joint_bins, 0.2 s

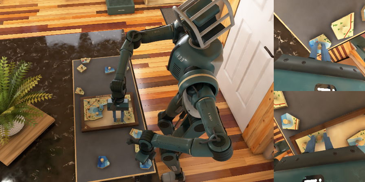R joints 90 -12 -105 67 -80 59 -14, 426 199 40, -1 30 -95, 100 0 -1, 27. L joints 47 101 -68 123 -94 69 -12, 288 437 32, 0 -1 -100, -59 -81 1, 13. Torso joints 461. Base. Camera 363 1033 1236, -2 -66 -75, -100 1 2

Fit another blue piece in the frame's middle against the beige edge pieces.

129 128 129 128 128 129 128 64 128 128 129 128 129 129 128 1 128 128 128 128
